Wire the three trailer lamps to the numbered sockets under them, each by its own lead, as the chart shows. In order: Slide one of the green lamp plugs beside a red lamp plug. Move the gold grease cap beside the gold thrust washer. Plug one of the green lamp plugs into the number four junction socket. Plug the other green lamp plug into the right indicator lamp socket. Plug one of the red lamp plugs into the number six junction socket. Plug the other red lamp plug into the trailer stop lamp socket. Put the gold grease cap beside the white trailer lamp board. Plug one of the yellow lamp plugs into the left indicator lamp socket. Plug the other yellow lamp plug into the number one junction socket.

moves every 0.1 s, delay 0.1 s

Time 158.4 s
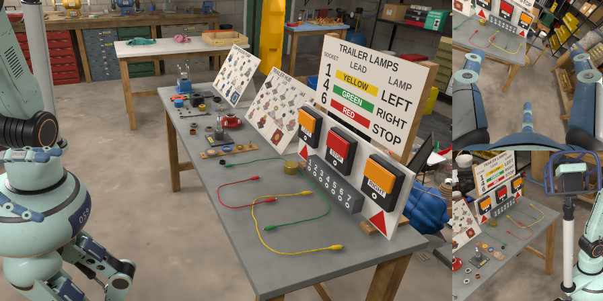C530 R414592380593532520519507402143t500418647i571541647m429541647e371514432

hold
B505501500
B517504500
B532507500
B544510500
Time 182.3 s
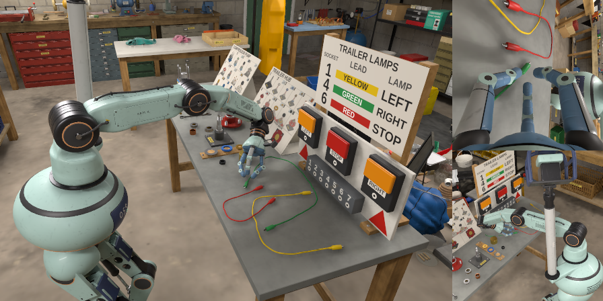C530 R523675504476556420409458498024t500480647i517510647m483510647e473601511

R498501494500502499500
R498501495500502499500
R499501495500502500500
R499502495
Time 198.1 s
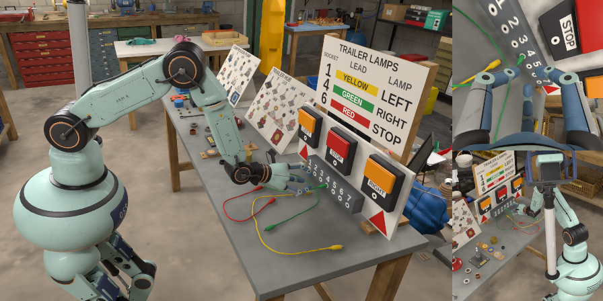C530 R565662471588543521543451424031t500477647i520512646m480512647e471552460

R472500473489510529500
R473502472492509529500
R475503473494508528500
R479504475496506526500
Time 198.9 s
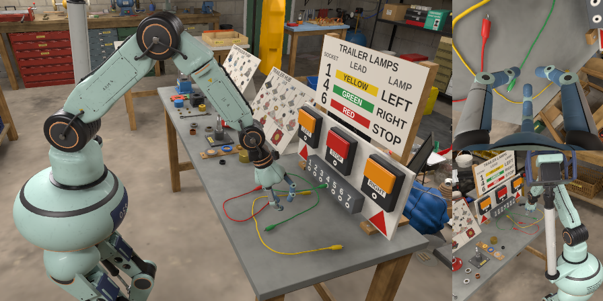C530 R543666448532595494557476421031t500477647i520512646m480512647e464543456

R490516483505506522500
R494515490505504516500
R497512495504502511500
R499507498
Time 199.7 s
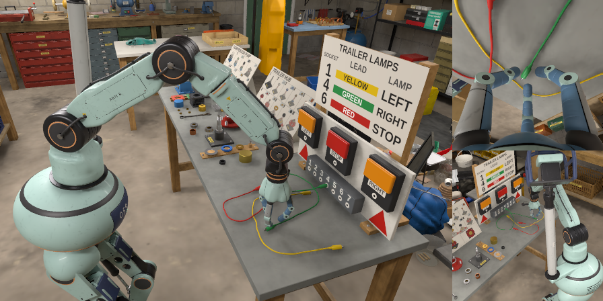C530 R538674442499600500554500416031t500477647i520512646m480512647e472554452

hold
R500501500500499499500
R500504499
R500506498500498500500
R500506499
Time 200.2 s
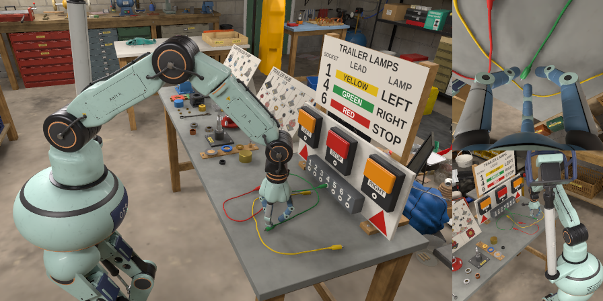C530 R538675441500600500555500416031t500477647i520512646m480512647e472555452

R500505499
R500505500
R500506500
R500506500
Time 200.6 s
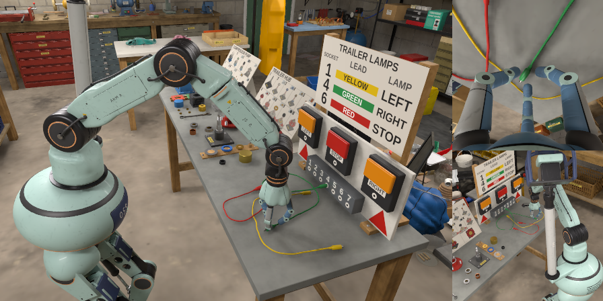C530 R538677441500600500556500417031t500477647i520512646m480512647e473556451

R500506499
R500505499
R501505500
R501506500
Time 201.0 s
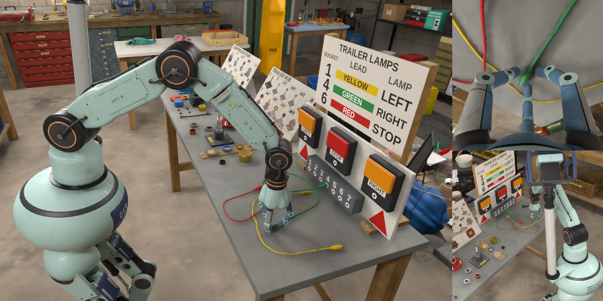C530 R538680441500600500556500417031t500477647i520512646m480512647e474558451

R500506500
R499506500
R500500500
hold
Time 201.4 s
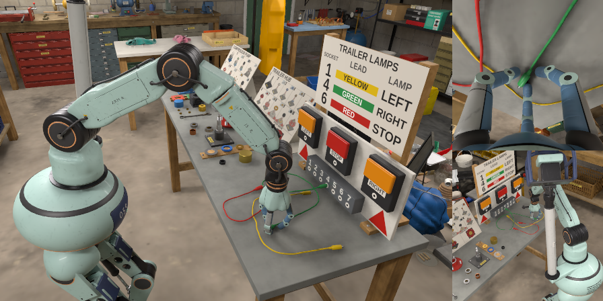C530 R538681441500600500556500417030t500478646i520512646m480512646e474558451

R500500500m500499500
hold
hold
hold
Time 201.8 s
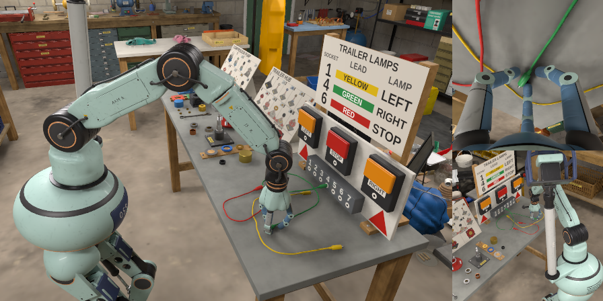C530 R538681441500600500556500417030t500477647i520512646m480511647e474558451

R500501500t500505500i496498500m504498500
hold
Rt500505500i496498500m504498500
Rt500505500i496497500m504498500
Rt500505500i496497500m504497500
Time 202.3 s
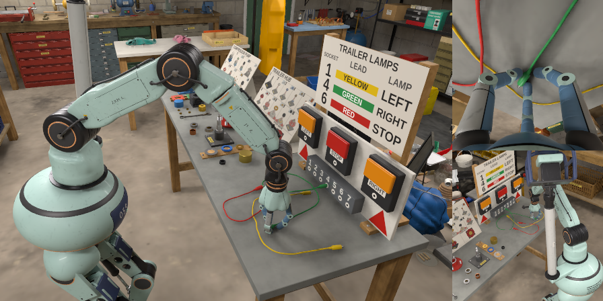C530 R538681441500600500556500417022t500482647i517510647m483510647e474558451

Rt500505500i496497500m504497500
Rt500499500i495498500m500500499
R500502500500498500500t500502499i498499499m503498499
R499499496500490499500t500506497i495497497m507496496
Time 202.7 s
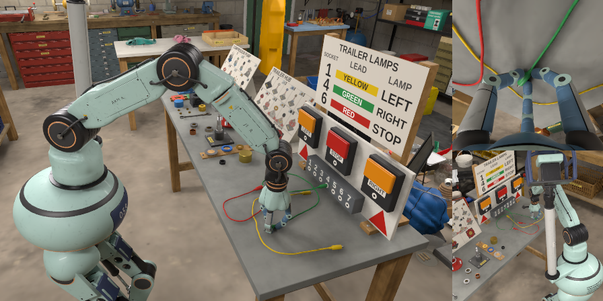C530 R538681441500600500556500417017t500484647i513508647m484509647e474558451

R498496491500481500500
R498495487500473500500i497497498m505496498
R499496484500467500500m501497499
R501498481500463500500i498497498m502497499
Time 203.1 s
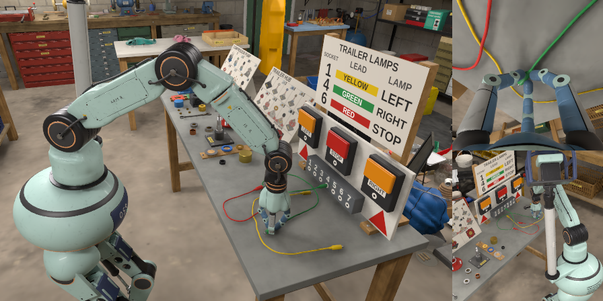C530 R537679436500600500580500440010t500487646i510507645m489508645e473557448

R502500479500462500500
R504500478499461500500
R506500478499460500500
R507501479500462500500
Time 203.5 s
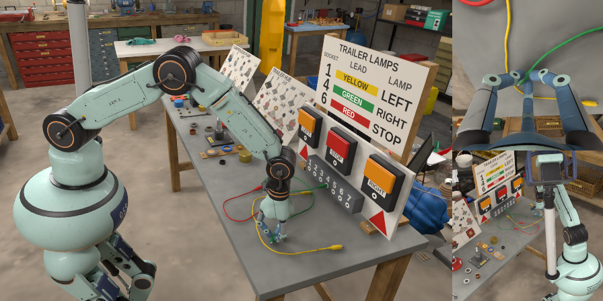C530 R538679427500600500600500494010t500487646i510507645m489508645e474560443

R508502480500467500500
R509503480499479499500
R510504482499490499500
R506503489
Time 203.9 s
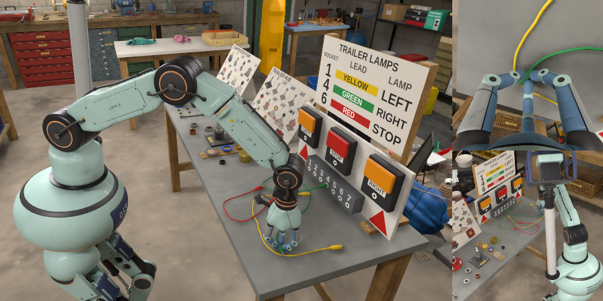C530 R542680418500600500594500534010t500487646i510507645m489508645e475565439

hold
hold
R500501500
hold
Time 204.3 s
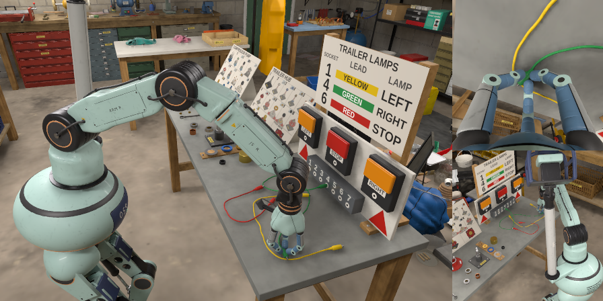C530 R543680416500600500594500535010t500487646i510507645m490508645e475566439

Rt500503499i499498499m501498499
Rt500501500i500499500m500499500
R500500500t500499500i501501500m499501500
R500497500t500497500i503502500m497502500
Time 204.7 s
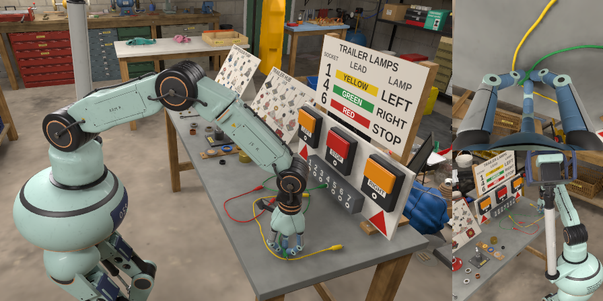C530 R543680416500600500594500535010t500487646i510507645m490508645e475566439

R500493500t500495500i505503500m495503500
R500487500t500492500i508504501m493503501
R500483500i507502501m494502501
R500481500m495501501
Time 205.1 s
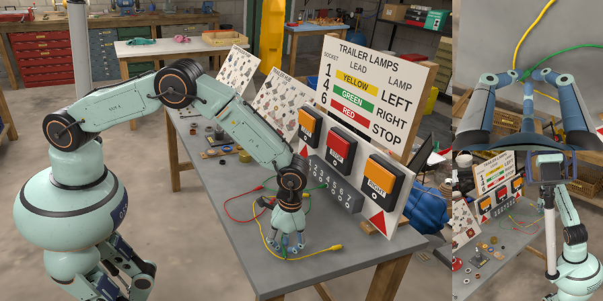C530 R543676416500600500594500535023t500480646i516511645m485511645e474563439

R500484500i503500501
R500490500
Rm499500501
hold
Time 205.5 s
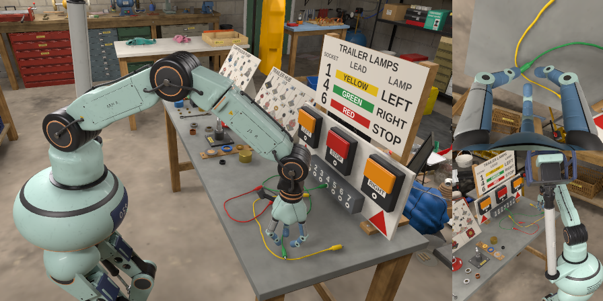C530 R543670416500600500594500535029t500478646i519511646m481511646e473560439

hold
R499500500503507497500t500501500i497499499m502499499
R499500500506515494500t500504499i494497498m506497498
R499500500509523491500t500501500i498499499m502499499
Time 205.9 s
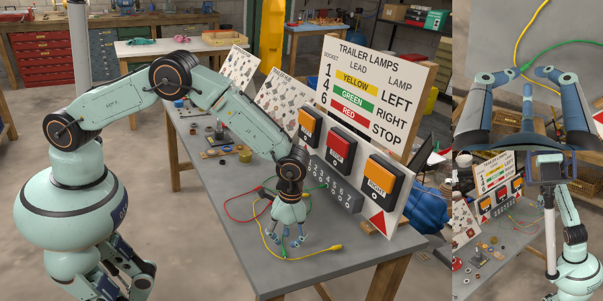C530 R543671416505600504597494524026t500479646i518510646m482510646e471559438

R499501501511529489500t500503499i496497498m505497498
R499501501511533489500t500500501i500500501m500499500
R499500502509533489500t500503499i497498499m503498499
R499500502508533490500t500498501i503502502m497502502
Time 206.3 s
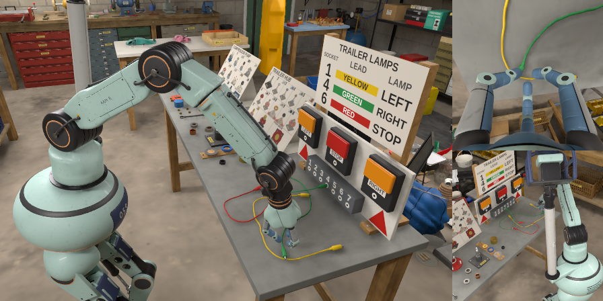C530 R543671417526596511594478475020t500481646i515509645m485508645e467552436

R499501503508533491500t500499500i502501501
R500502504504533490500t500499501
R500502506498530490500m499500501
R500501507490519490500
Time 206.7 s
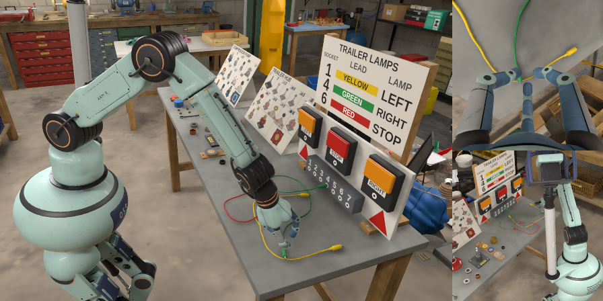C530 R544671419543590499567467433024t500480646i517509646m482510647e464547440

R499501505488508494500
R499501502493502498500
hold
hold
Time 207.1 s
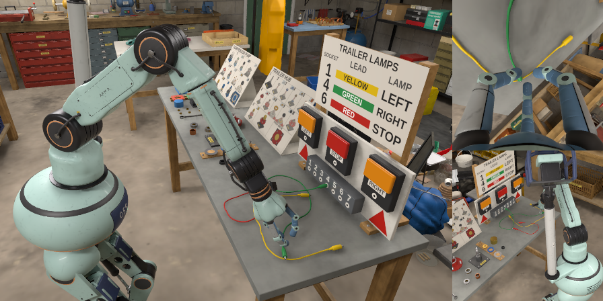C530 R544672420547587486560457433024t500480647i517509646m483510647e464546444

hold
R500500501496500499500
R500501502491501498500
R501502504488505497500
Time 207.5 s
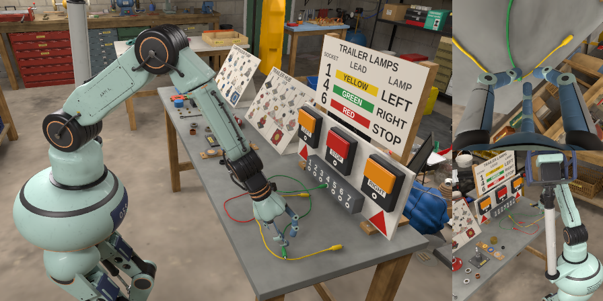C530 R544672420548585480559452436024t500480647i517509646m483510647e465546446

R500502505488509495500
R500501505491513494500
R500501504495515493500
R500502503498517493500
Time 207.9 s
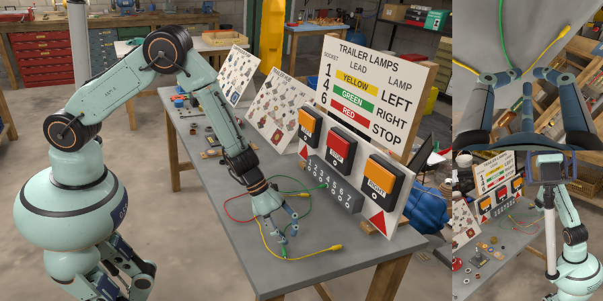C530 R544672421550577461543439434024t500480647i517509646m483510647e468548453

R500502503499518493500
R501501503500518492500
R501501503500517492500
R500501503500517493500
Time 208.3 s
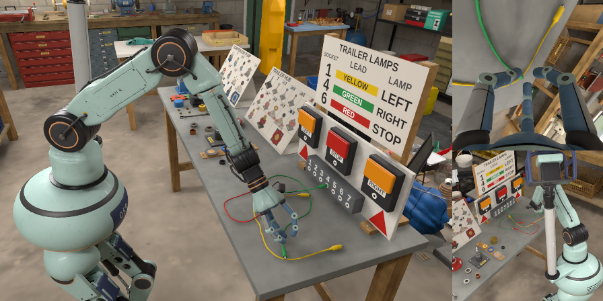C530 R544672422546571447516435426024t500480647i517509646m483510647e471552458

R501501503499517493500
R501502502499518492500
R501502503499518492500
R501501503499517492500
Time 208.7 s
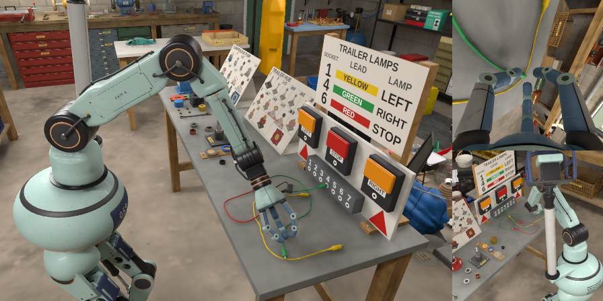C530 R544673423538566435488434426024t500480647i517509646m483510647e474557463

R501501503499517491500
R501502502499517491500
R501502502499517492500
R501502501499516492500
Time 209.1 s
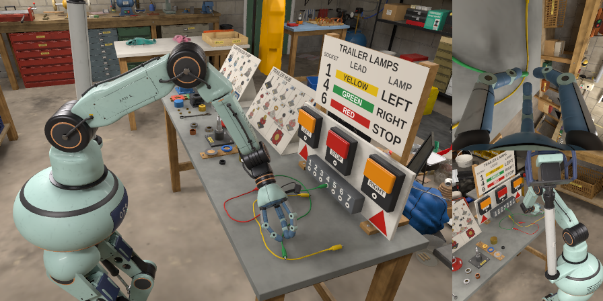C530 R544673423528561426461436433024t500480647i517509646m483510647e477563467

R501501501499516492500
R500501502499517492500
R501502502500517491500
R501502501500517491500
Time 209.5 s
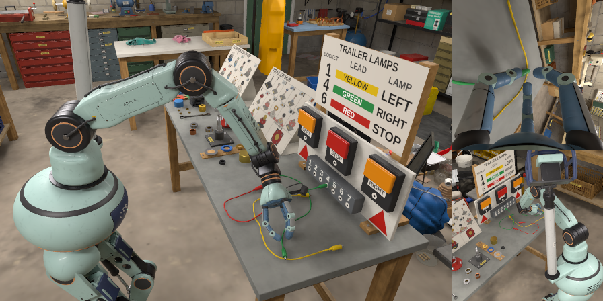C530 R544674424516557419438443447024t500480647i517509646m483510647e480569469

R501502500500517491500
R501502500500517492500
R501502500500516492500
R501502500500514493500
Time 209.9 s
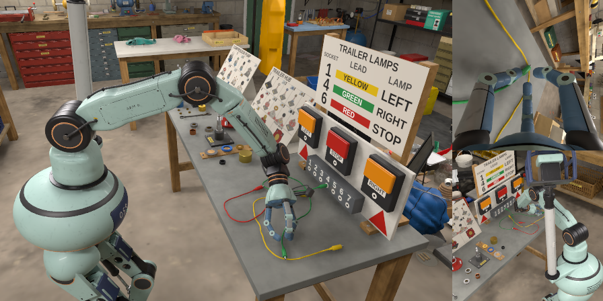C530 R544674424502556417419452465024t500480647i517509646m483510647e482576470

R501502499500512494500
R500502499500509496500
R500501499500506497500
R500500499500503498500
